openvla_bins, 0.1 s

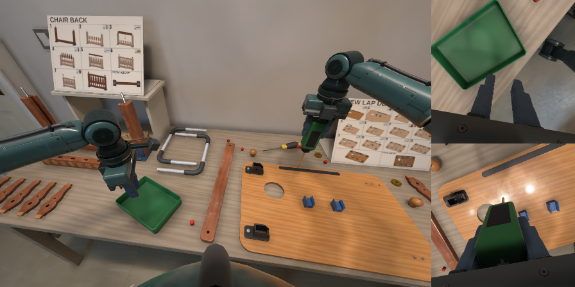R 320 -35 552, 1 77 64, 96 17 -22, 42. L -229 128 475, 0 77 64, 24 62 -75, 23. Base. Head 0 40. Camera 593, 0 -77 -64

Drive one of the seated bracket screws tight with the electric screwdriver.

128 128 128 128 128 128 74 128 128 128 128 128 128 54 126 138 134 128 128
